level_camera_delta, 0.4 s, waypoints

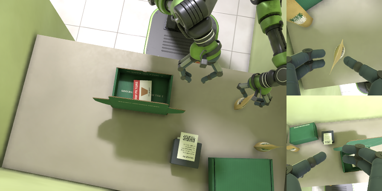R 165 929 218, -14 76 -63, -98 -2 19, 30, tips 0 -24 129, 12 23 131, -12 23 130. L 448 1234 209, 0 93 -37, -84 20 50, 35, tips 0 27 130, 12 -25 130, -12 -25 131. Base. Camera 1383, 0 98 18, 100 0 0

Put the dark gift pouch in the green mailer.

R499500500500501500501t500501499i500500500 L499552500500500500499t500500499i500500500m500500500 B500499500
